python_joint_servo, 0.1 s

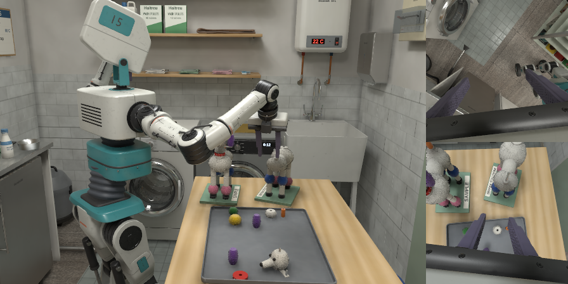R joints 114 105 -85 100 -77 98 -32, 344 -538 240, 36 21 -91, 51 -86 1, 51. L joints 153 -6 112 74 27 100 120, 350 476 437, 0 0 -100, 0 -100 0, 128. Torso joints 390. Base. Camera -689 -1346 621, 66 71 -25, 73 -68 1
right.servo_j([1.991, 1.841, -1.483, 1.751, -1.347, 1.713, -0.559])
right.gripper.move(0.051)
left.servo_j([2.675, -0.105, 1.959, 1.289, 0.476, 1.738, 2.092])
left.gripper.move(0.128)
torso.move(0.390)
base.move(0.000, 0.000, 0.000)

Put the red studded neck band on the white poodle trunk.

right.servo_j([2.024, 2.008, -1.493, 1.721, -1.319, 1.747, -0.768])
